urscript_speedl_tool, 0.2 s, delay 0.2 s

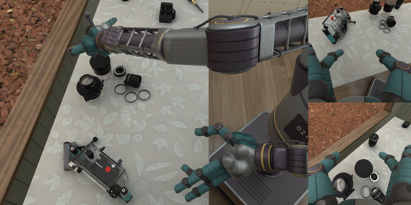R -314 814 847, -51 60 61, 77 2 63, 150, tips 0 -91 232, 37 161 210, 0 87 235, -37 164 206. L 146 859 326, -75 58 31, 39 0 92, 125, tips 0 78 232, 37 -164 207, 0 -75 235, -37 -164 207. Camera 1803, 0 85 53, 100 1 0

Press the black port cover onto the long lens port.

speedl(in_tool([0.000, 0.000, 0.000, 0.00, 0.00, 0.00]), a=5) # right
rq_move(66) # right
set_thumb([0.000, 0.000, 0.000]) # right
set_index([0.000, 0.000, 0.000]) # right
set_middle([0.000, 0.000, 0.000]) # right
set_ring([0.000, 0.000, 0.000]) # right
speedl(in_tool([0.000, 0.000, 0.000, 0.00, 0.00, 0.00]), a=5) # left
rq_move(97) # left
set_thumb([0.000, 0.000, 0.000]) # left
set_index([0.000, 0.000, 0.000]) # left
set_middle([0.000, 0.000, 0.000]) # left
set_ring([0.000, 0.000, 0.000]) # left
